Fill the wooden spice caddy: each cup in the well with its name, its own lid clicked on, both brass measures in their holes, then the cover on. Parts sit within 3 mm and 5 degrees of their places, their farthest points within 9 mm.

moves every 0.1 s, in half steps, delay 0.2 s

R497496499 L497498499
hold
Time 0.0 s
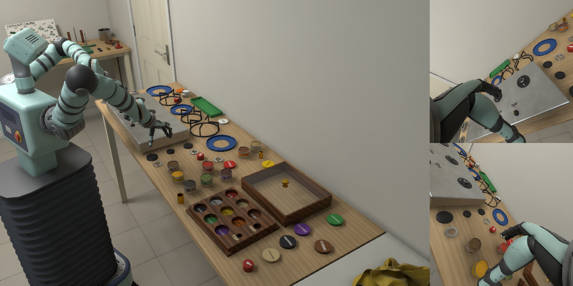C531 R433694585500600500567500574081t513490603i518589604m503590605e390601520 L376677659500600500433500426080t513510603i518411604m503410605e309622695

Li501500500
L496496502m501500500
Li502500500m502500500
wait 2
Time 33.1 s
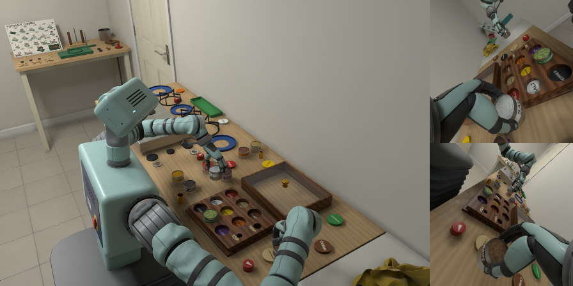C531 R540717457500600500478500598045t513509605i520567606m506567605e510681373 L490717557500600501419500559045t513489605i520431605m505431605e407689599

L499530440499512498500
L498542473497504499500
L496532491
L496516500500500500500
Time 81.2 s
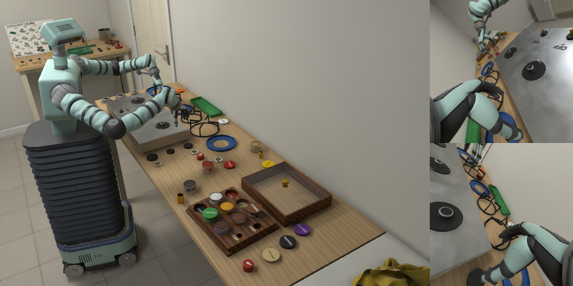C531 R447713664500600500551500586069t512498604i520579606m506580605e385683593 L409713755500600500437500578070t513502605i520420606m505419605e335689808

L519496583500464500500
L518498581502466499500
L519498583502466499500
L519496583501464497500
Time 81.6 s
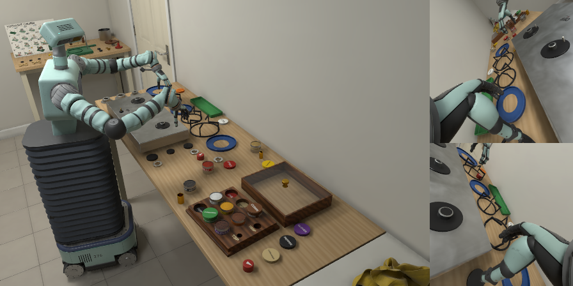C531 R447713664500600500551500586069t512498604i520579606m506580605e385683593 L414713774499600499418500558070t513502605i520420606m505419605e329687812

L519496583502464499500
L519498583502464499500
L519498583502464499500
L518496581500466500500
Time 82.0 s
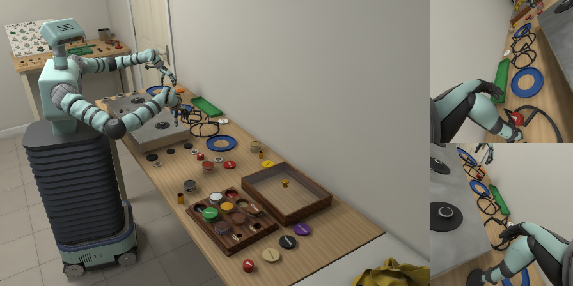C531 R447713664500600500551500586069t512498604i520579606m506580605e385683593 L419713793500600500406500534070t513502605i520420606m505419605e327685814

L518496581500466500500
L518496581502464499500
L520496582502464499500
L520500580502464499500
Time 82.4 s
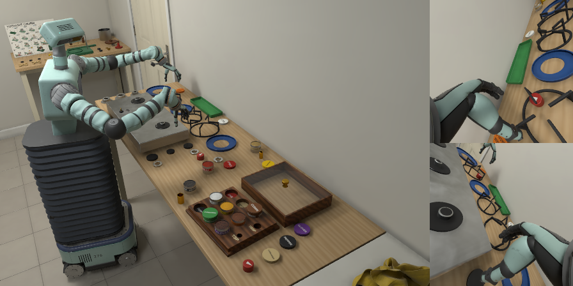C531 R447713664500600500551500586069t512498604i520579606m506580605e385683593 L423713812499600499400500507070t513502605i520420606m505419605e328682814

L518512577502464499500
L516528571502466499500
L513548553502470499500
L507562534504476498500
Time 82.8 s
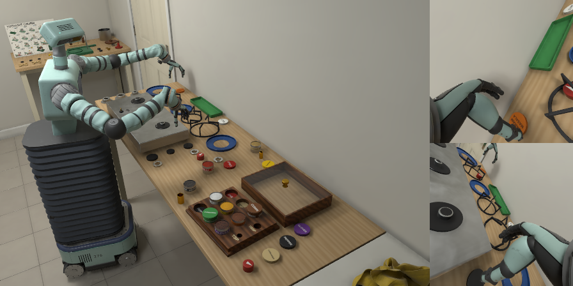C531 R447713664501600500551500586069t512498604i520579606m506580605e385683593 L428715830500600499402499479070t513502605i520420606m505419605e334680812

L504562516504488498500
L501550502502496499500
L497530499
L498514496
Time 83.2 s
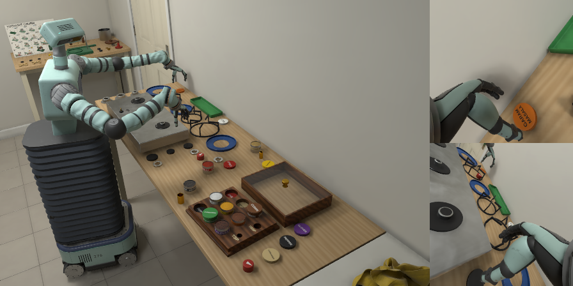C531 R447713664500600500551500586069t512498604i520579606m506580605e385683593 L430729840500600500407500463070t513502605i520420606m505419605e339685807

hold
hold
L497496499
hold
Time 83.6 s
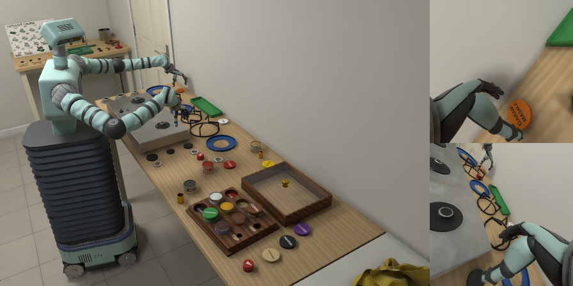C531 R447713664500600500551500586069t512498604i520579606m506580605e385683593 L430732839500600500407500462070t513502605i520420606m505419605e339686807

L497498497
L498508494
L498518494
L498528496
L497534497t500498500i500502500m500503500
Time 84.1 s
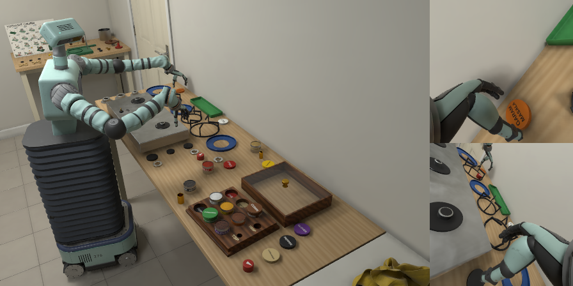C531 R447713664500600500551500586069t512498604i520579606m506580605e385683593 L430734839500600500407500462070t513502605i520420606m505419605e339686806

L497530497t500493500i500508500m500509500
L497520499t500489500i500511500m500512500
L497508499t500490500i500511500m500512500
Lt500491500i500504500m500505500
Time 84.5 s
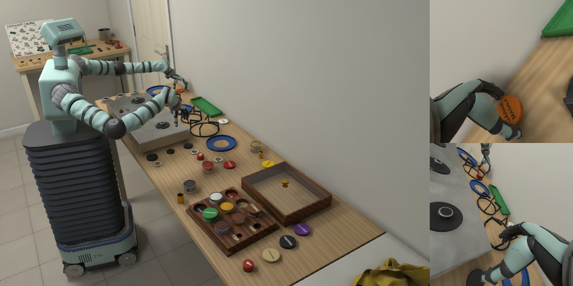C531 R447713664500600500551500586069t512498604i520579606m506580605e385683593 L430741839500600500407500462061t513498605i520425606m505424605e340689804

Lt500498500i499500500m500501500
Lt500489500i499503500m500503500
Lt501482499i499508500m500508499
L497494497t501481498i499509499m500509498
L495480498t501481498i499510499m500511498
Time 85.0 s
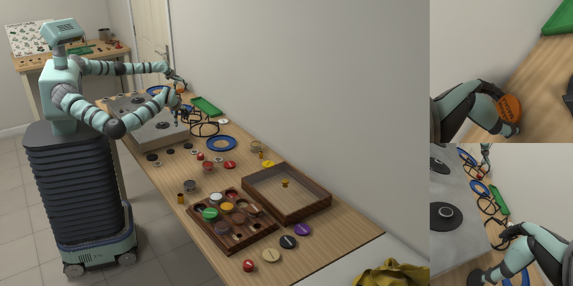C531 R447713664500600500551500586069t512498604i520579606m506580605e385683593 L430742839500600500407500462052t513494605i520429606m505429605e341689804

L496462500i499510499
L497442499
L497428499
L497430499
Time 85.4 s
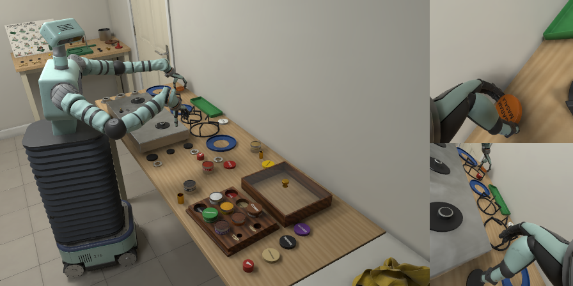C531 R447713664500600500551500586069t512498604i520579606m506580605e385683593 L430737839500600500407500462051t513494605i520429605m505429605e339688805

L497442497
L497464499
hold
hold
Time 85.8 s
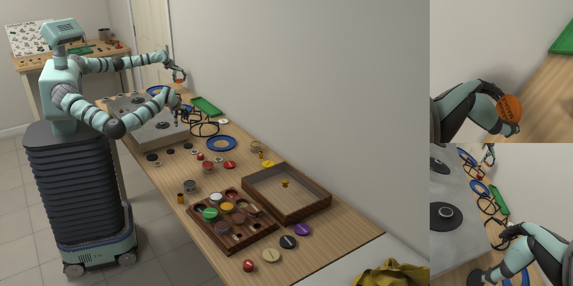C531 R447713664500600500551500586069t512498604i520579606m506580605e385683593 L430724839500600500407500462051t513494605i520429605m505429605e338683808

hold
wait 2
L496496495
hold
hold
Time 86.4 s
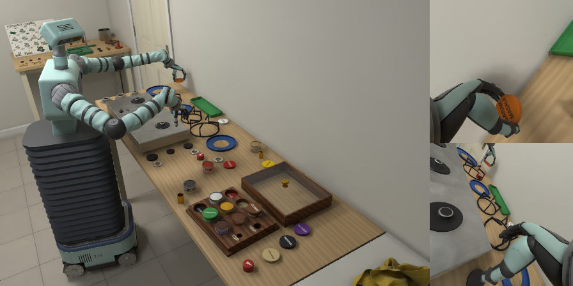C531 R447713664500600500551500586069t512498604i520579606m506580605e385683593 L430723839500600500407500462051t513494605i520429605m505429605e338683808

hold
L491492482500504500500
L481490464500506500500
L472490447500508500500
L466494436500510500500
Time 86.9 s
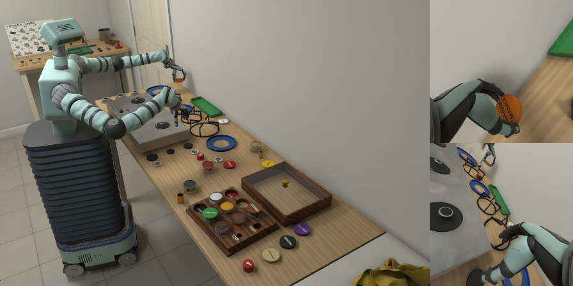C531 R448713664500600500551500586069t512498604i520579606m506580605e385683593 L430723837500600500407500464051t513494605i520429605m505429605e337683809

L469496439498510501500
L475496450498508501500
L484496472
L494498491
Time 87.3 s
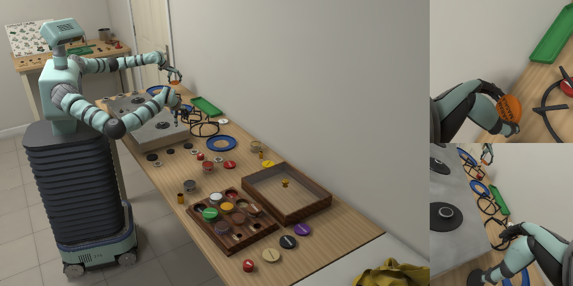C531 R447713664500600500551500586069t512498604i520579606m506580605e385683593 L423722825500600500405500470051t513494605i520429605m505429605e328686813

hold
hold
hold
hold
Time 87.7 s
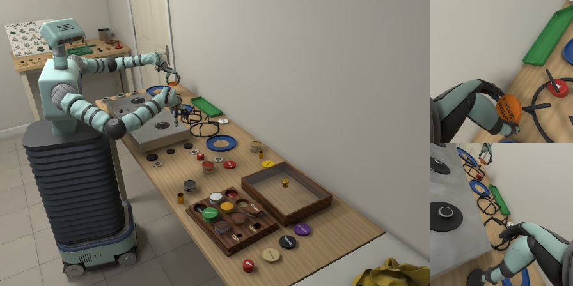C531 R447713664500600500551500586069t512498604i520579606m506580605e385683593 L422722821500600500404500471051t513494605i520429605m505429605e326686814

hold
L500496500
hold
L497496499
hold
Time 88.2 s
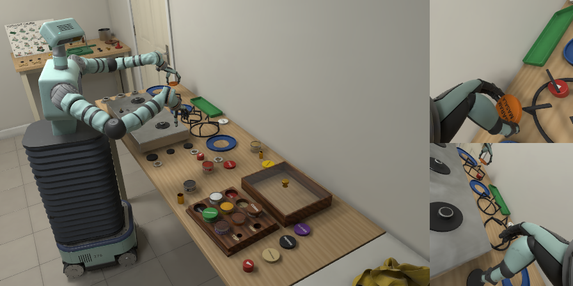C531 R447713664500600500551500586069t512498604i520579606m506580605e385683593 L422722821500600500404500471051t513494605i520429605m505429605e326686814

hold
B500498503
B499493510
B498485521
B497477533
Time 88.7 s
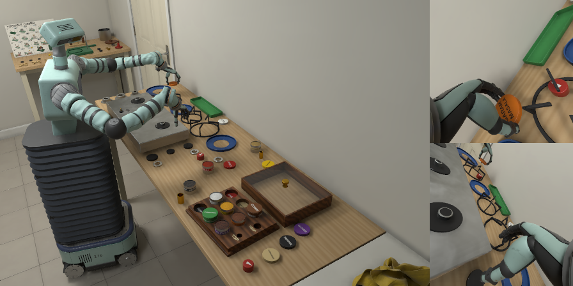C531 R448713665500600500550500586069t512498604i520579606m506580605e386683593 L421722822500600500404500471051t513494605i520429605m505429605e325686814

B497470543
B496463552
B496458560
B496454567
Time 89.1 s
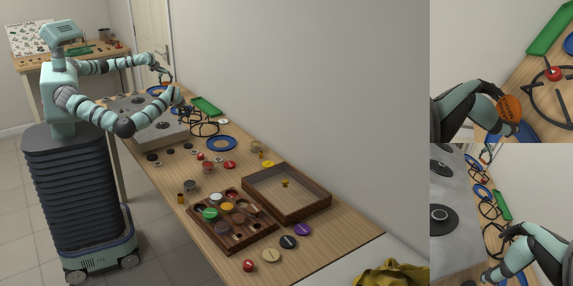C531 R451713670501600500540500592069t512498604i520579606m506580605e396683592 L407722824500600500408500460051t513494605i520429605m505429605e315686807

B496450572
B496448575
B496447576
B496447575
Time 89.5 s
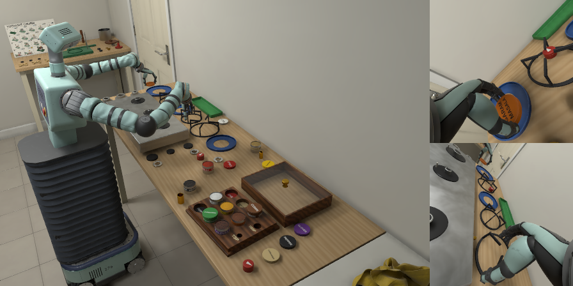C531 R455713683501600500520500598069t512498604i520579606m506580605e417683595 L380722824500600500419500442051t513494605i520429605m505429605e294686788

B497449573
B497452570
B496455564
B496460557
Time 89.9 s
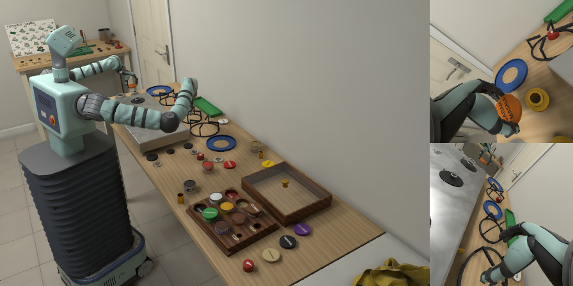C531 R458713697500600500497500600069t512498604i520579606m506580605e441683603 L352722816500600500434500425051t513494605i520429605m505429605e276686762

B497467548
B497474538
B498480528
B499488518
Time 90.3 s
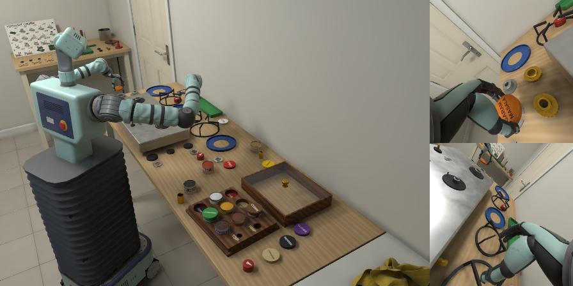C531 R457713707500600500480500598069t512498604i520579606m506580605e457683613 L333722807500600500448500415051t513494605i520429605m505429605e266686740

hold
hold
hold
hold
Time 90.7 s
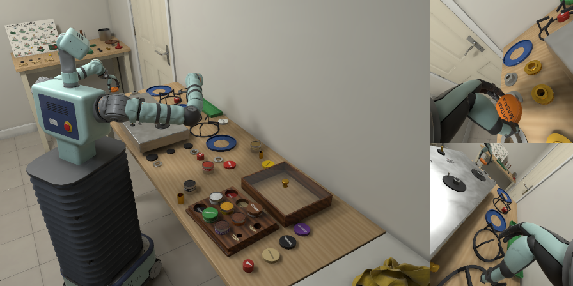C531 R457713711500600500476500597069t512498604i520579606m506580605e462683617 L328722805500600500452500412051t513494605i520429605m505429605e264686733

hold
hold
hold
hold
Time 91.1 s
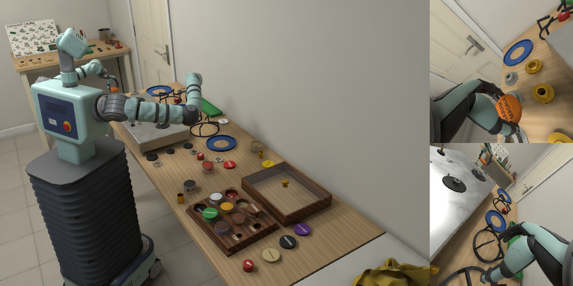C531 R456713711500600500476500597069t512498604i520579606m506580605e462683617 L328722805500600500452500412051t513494605i520429605m505429605e264686733

R502496499500502500500
R518496501500508500500
R538496504500518500500i499501500m500501500
R564498509500526500500
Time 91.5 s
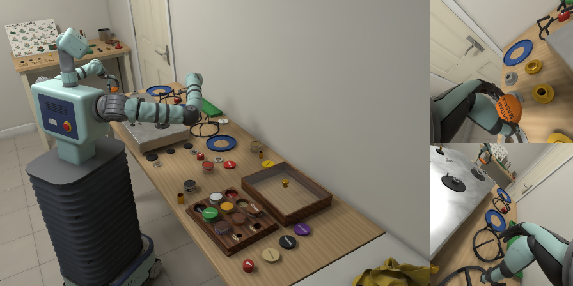C531 R457713711500600500478500597069t512498604i520579606m506580605e462683616 L328722805500600500452500412051t513494605i520429605m505429605e264686733

R583498514500530500500
R592496514500530500500
R597498515501532497500
R597504515501532497500
